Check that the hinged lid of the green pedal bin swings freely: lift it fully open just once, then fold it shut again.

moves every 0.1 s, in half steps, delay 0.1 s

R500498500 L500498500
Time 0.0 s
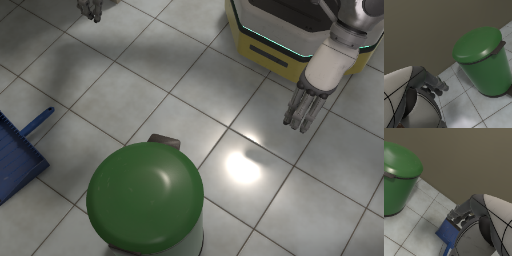C561 R447694441500600500443500418104t509490633i525612635m507613635r489613631e440660545 L552697373500600500557500582104t509510633i525388635m506387635r489387631e646684402

L485506505496500503500t501496501i500504501m500504500r500504500
R502498502 L460518514489500508500t501493501i500507501m500507500r500507500
L437532523484500511500t501491500i500509500m500510500r500510500
L422538526478500515500t502490500i500510500m500510500r500510500
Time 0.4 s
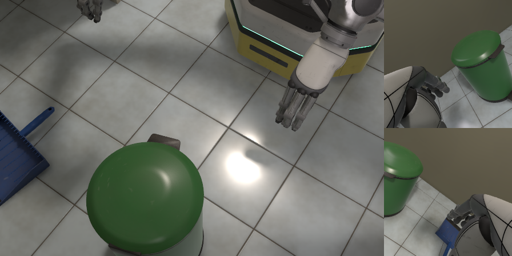C561 R447694441500600500443500418104t509490633i525612635m507613635r489613631e440660545 L543701375496600493557508582091t510503634i525396636m506395635r489394631e641689404

L414542528477500517500t502490500i500510500m500511500r500510500
L412544528475502519500t502490500i500510500m500511500r500510500
L411544526474502522500t502490500i500510500m500511500r500511500e455544542
L413544526472500522500t502490500i500510500m500510500r500511500e456542544
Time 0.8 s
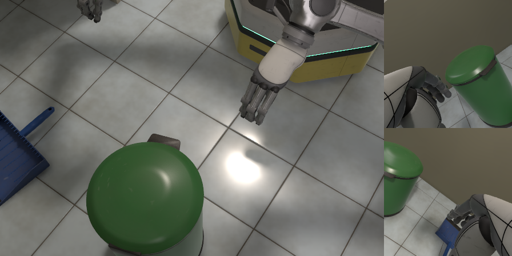C561 R447694441500600500443500418104t509490633i525612635m507613635r489613631e440660545 L526709379485596478556526579068t512491634i525407636m506407635r489406631e633696410

L417544523470500522500t502490500i500510500m500510500r500511500e457540548
L420542520470502524500t502490500i500510500m500511500r500510500e458536547
L426540519470502524500t501491500m500511500r500510500e462530544
L432538516470502522500t501492500i500506499m500505500r500505500e461524540
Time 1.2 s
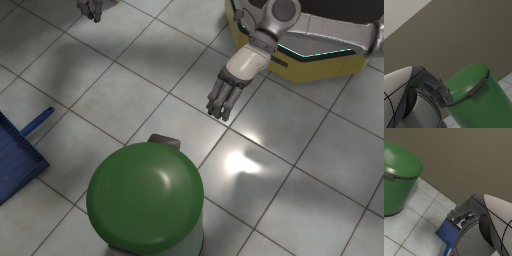C561 R447694441500600500443500418104t509490633i525612635m507613635r489613631e440660545 L506719383469584456549554569039t514477634i525421636m506423635r489422631e621706421

L437534511470502522500t500498500i500505500m500503500r500504500e460518535
L442532508472502524500t500497500i500504500e461512528
L452528504472502524500t500495499i500504499m500503499e461504518
L455526501472502522500t500499500i500501500m500501500e457498511
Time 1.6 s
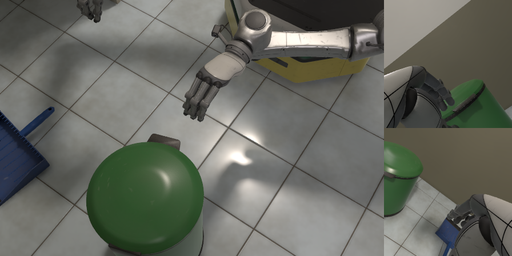C561 R447694441500600500443500418104t509490633i525612635m507613635r489613631e440660545 L493725384457567440539574555030t515472634i525427635m506426635r489426631e612708427

L461524498472502522500e454492503
L466520495472502522500e451486498
L474516491472502522500
L479512488472502522500
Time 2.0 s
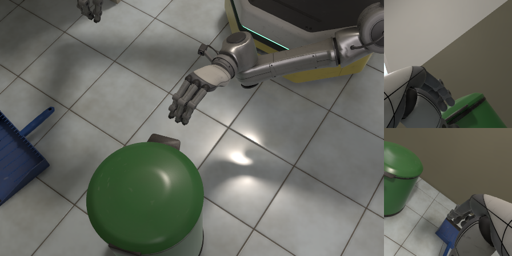C561 R447694441500600500443500418104t509490633i525612635m507613635r489613631e440660545 L485728383448548429528588539030t515473634i525427636m506426635r489426631e604707428

L485508487475500519500
L491504487481500516500
L496500491488502511500
hold
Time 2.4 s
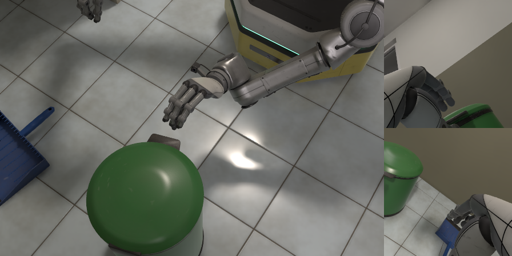C561 R447694441500600500443500418104t509490633i525612635m507613635r489613631e440660545 L482729379442526423515597521030t515473634i525427636m506426635r489426631e592702429

L500498500500500500500
hold
hold
L498496488
L492494471
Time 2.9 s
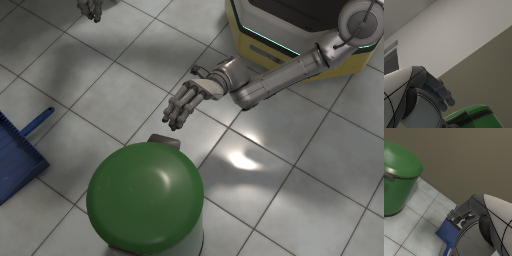C561 R447694441500600500443500418104t509490633i525612635m507613635r489613631e440660545 L482730379442526423515597521030t515473634i525427636m506426635r489426631e591702429

L490492461
L490496459
L491496465
L493496473
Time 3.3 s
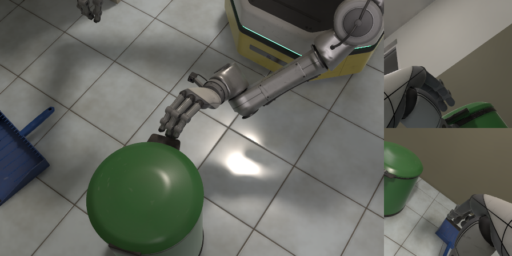C561 R447694441500600500443500418104t509490633i525612635m507613635r489613631e440660545 L479729371442526422515597521030t515473634i525427636m506426635r489426631e586698427

L497496484
L501498494
hold
hold
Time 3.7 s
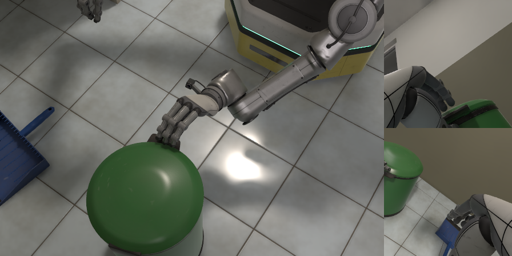C561 R447694441500600500443500418104t509490633i525612635m507613635r489613631e440660545 L478729368442526423515597521030t515473634i525427636m506426635r489426631e584697427

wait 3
L502496502
hold
hold
Lt500499500i500501500m500501500
Lt502485500i501508500m500509499
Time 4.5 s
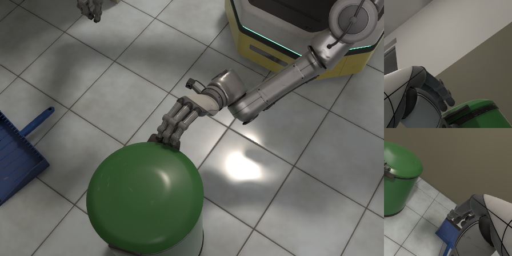C561 R447694441500600500443500418104t509490633i525612635m507613635r489613631e440660545 L479729368442526423515597521030t515473634i525427636m506427635r489426631e584697427

Lt504478497i500515496m500514494
Lt504477495i499515495m500514493
Lt504480494i498514495m499513493
Lt505473489i497513494m499512492
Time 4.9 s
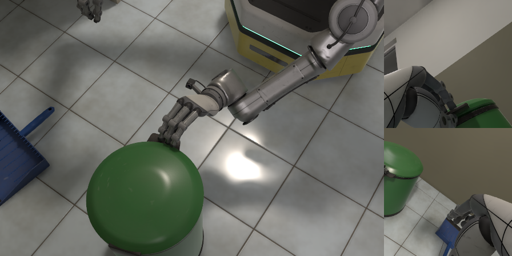C561 R447694441500600500443500418104t509490633i525612635m507613635r489613631e440660545 L479729368442526423515597521001t517457633i525439633m506439630r489426631e584697427

Lt506470486i497513494m499512492
Lm500512492
Li499513494m500513492
hold
hold
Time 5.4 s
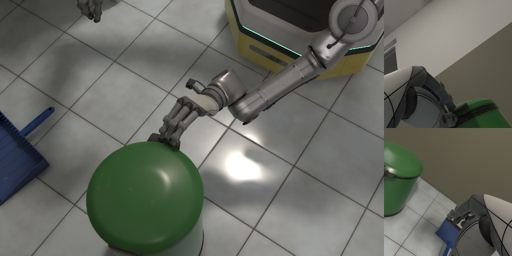C561 R447694441500600500443500418104t509490633i525612635m507613635r489613631e440660545 L478729368442526423515597521000t518456634i524440633m506440630r489426631e584697427

L503496505
L504494511
L507494523
L511494535
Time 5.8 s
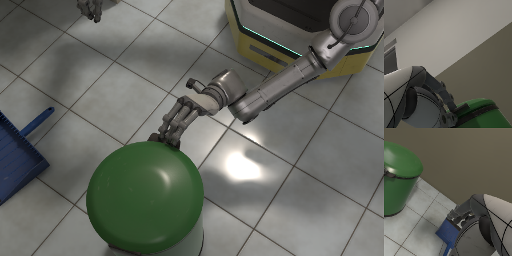C561 R447694441500600500443500418104t509490633i525612635m507613635r489613631e440660545 L479728369443526422516597521000t518456634i525440633m504440630r489426631e586698427

L516494548
L518496558
R502498500 L520498569
L521498573
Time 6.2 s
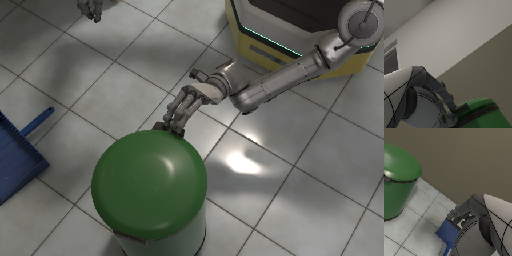C561 R447694441500600500443500418104t509490633i525612635m507613635r489613631e440660545 L482728379443526422516596521000t518456634i525440633m504440630r489426631e593703428

L519500565
L516502550
L510500529
hold
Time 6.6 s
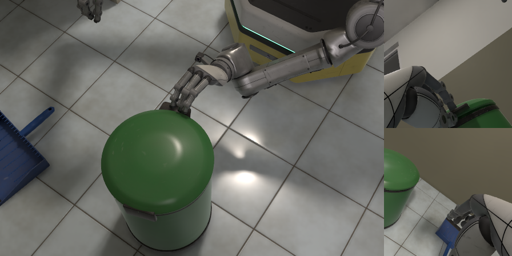C561 R447694441500600500443500418104t509490633i525612635m507613635r489613631e440660545 L485729390443526422516597521000t517456634i525440633m504440629r489426631e598707431

hold
hold
L500486502502500500500t503485494i499507497m501507496
L500472500505500497500t500501500i500501500m500501500
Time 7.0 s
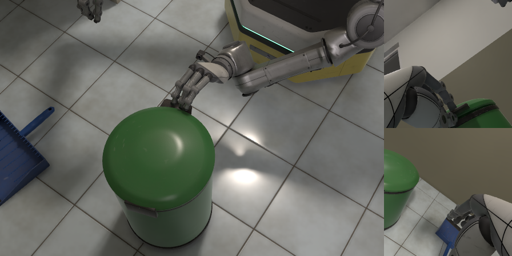C561 R447694441500600500443500418104t509490633i525612635m507613635r489613631e440660545 L485728391443526422516596521000t517456634i525440633m504440629r489426631e598707431

L500456498509500494500i500499500m500499500r500499500
L497442495511500494500
L493422485514500489500t500499499i500499500m500498500r500498500
L489408478520498486500t500499499i500498500m500498500r500498500e510490480
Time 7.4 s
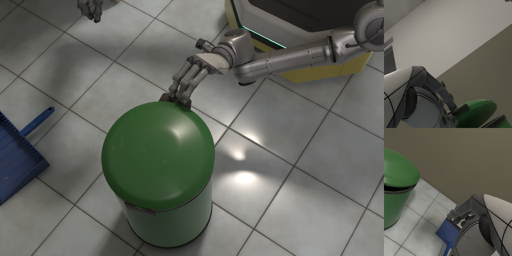C561 R447694441500600500443500418104t509490633i525612635m507613635r489613631e440660545 L484716389445537425522593530004t517460634i525439633m504439629r488425631e603707428

L487398468523496483500t500503499i500495500m499494501r500495500e494486483
L483396458523494483500t498512500i500488502m500488504r500493500e477482486
L482396453520494488500t497518499i500485502m500483504r500490500e463474481
L481400447515494491500t497520499i500484502m501483504r500490500e456464474
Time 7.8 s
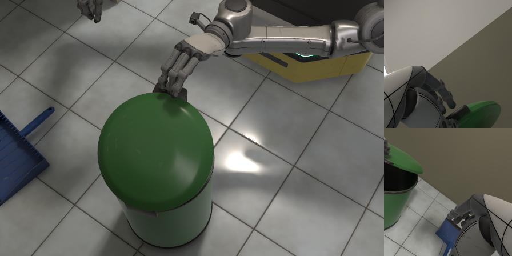C561 R447694441500600500443500418104t509490633i525612635m507613635r489613631e440660545 L481696381453556432531583546029t515473634i525427635m504427633r488416631e599703424

L480404439511494492500t497519498i500486501m502484502r500489500e453454469
L478410433511494492500t498515498i500490500m502488501r500492500e450446465
L476420423511494492500i499495500m501494501r500496500e453438458
L474434413511494494500t500502500i499500500r501500500e460420445
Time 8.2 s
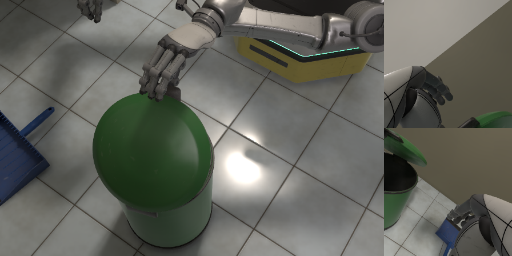C561 R447694441500600500443500418104t509490633i525612635m507613635r489613631e440660545 L476677366459565436535576555067t511495632i525413635m506410635r488405632e589691416

L476452403511494494500t500497501m500501500r500502500e465418448
L479468394511494494500t501494501m500502500r500503500e464426462
L479484394511496494500t501493501m500503500r500503500e463438477
L482490400509496494500t501493501m500503500r500503500e460440484
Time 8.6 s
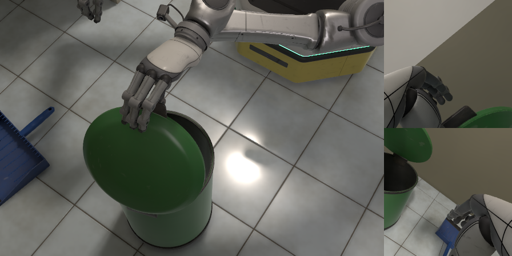C561 R447694441500600500443500418104t509490633i525612635m507613635r489613631e440660545 L471671348464571440536570562062t512491633i524414635m506411635r489408632e583678408

L484498411507496496500t501493501r500503500e459444490
L484500422505496497500t501494501
L487500437r500503500
L490500451502498500500t500497500
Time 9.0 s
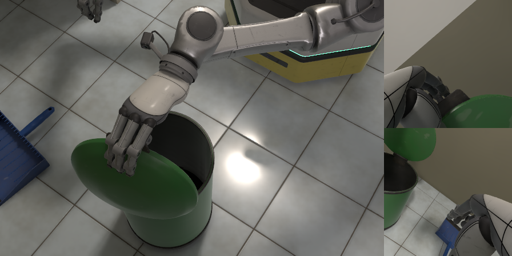C561 R447694441500600500443500418104t509490633i525612635m507613635r489613631e440660545 L467670330469576443537565567054t513484634i524414635m506414635r489411632e575666406

L493502463r500502500
L494500473
L499500486t500501500
L503498495t500502500
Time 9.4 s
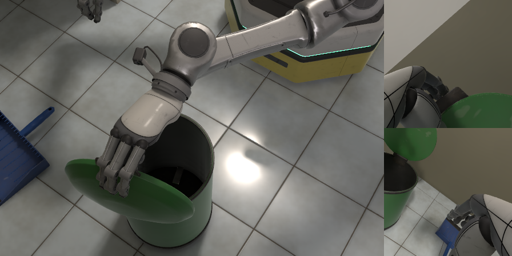C561 R447694441500600500443500418104t509490633i525612635m507613635r489613631e440660545 L465671322469577444537564567052t513482634i524414635m506414635r489413632e568658407

hold
hold
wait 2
L504498501
hold
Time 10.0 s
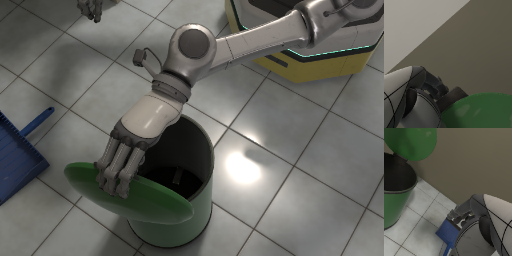C561 R447694441500600500443500418104t509490633i525612635m507613635r489613631e440660545 L465671322469577444537564567053t513484634i524414635m506414635r489413632e569659407

L504498501
hold
hold
hold
L508494521
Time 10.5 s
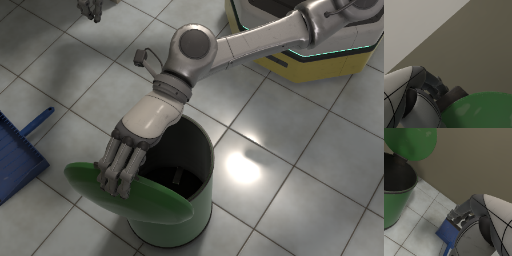C561 R447694441500600500443500418104t509490633i525612635m507613635r489613631e440660545 L466671322469577444537564567053t513484634i524414635m506414635r489413632e569659407

L515490542
L519488555
L520490561
L524496569e531538500
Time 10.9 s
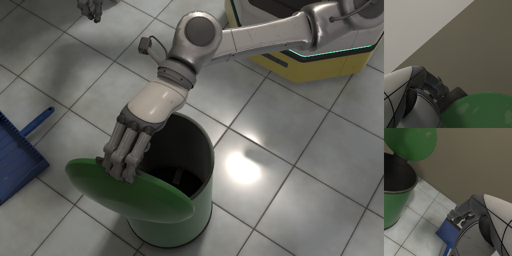C561 R447694441500600500443500418104t509490633i525612635m507613635r489613631e440660545 L468669331469576444536565567054t513484634i524414635m506414635r489413632e576667406

L526502576e531542504
L528512586495502503500i501501500e535554511
L529522592489504506500e539564521
L530534598487504507500e542568526
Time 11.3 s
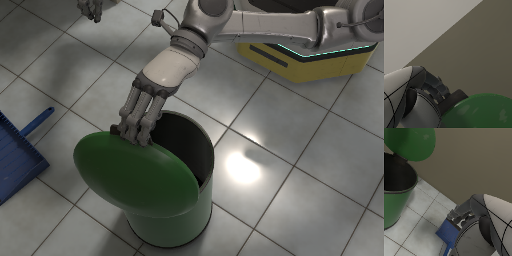C561 R447694441500600500443500418104t509490633i525612635m507613635r489613631e440659545 L474671348467574441536567565054t513484634i525414635m506414635r489413632e584679408

L530544600485504509500e541570533
L527554594484504509500e542568536
L522562589484504509500e538562539
L516576580484504509500i499500500e535556540
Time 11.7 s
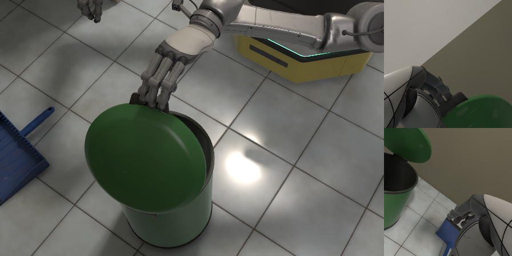C561 R447694441500600500443500418104t509490633i525612635m507613635r489613631e440660545 L479679366461566435534575557053t513484634i525415635m506414635r489413632e591690413

L512590571484504511500e530548539
L508598560484506511500
L508602551484506511500
L510598541485506509500
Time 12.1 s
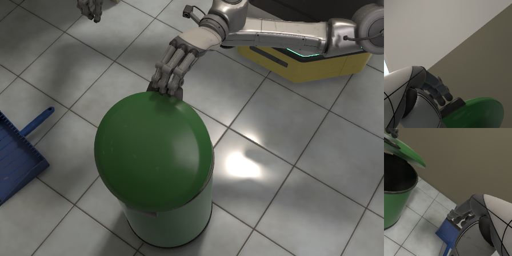C561 R447694441500600500443500418104t509490633i525612635m507613635r489613631e440660545 L481699382454552428528585544053t513484634i524415635m506414635r489413632e599702424

L510588529489504506500
L507570517e500508512
L504552509
L501532504500502500500
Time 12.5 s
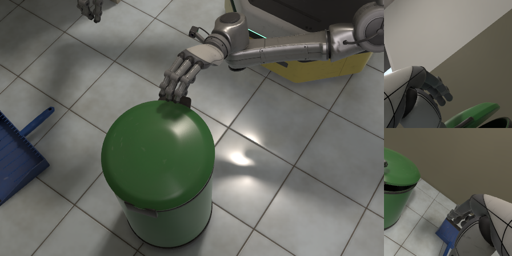C561 R447694441500600500443500418104t509490633i525612635m507613635r489613631e440660545 L482716388450545426525589537054t513484634i524415635m506414635r489413632e600705427

L500520502
L502510502
L502508502
L500506500t500499500
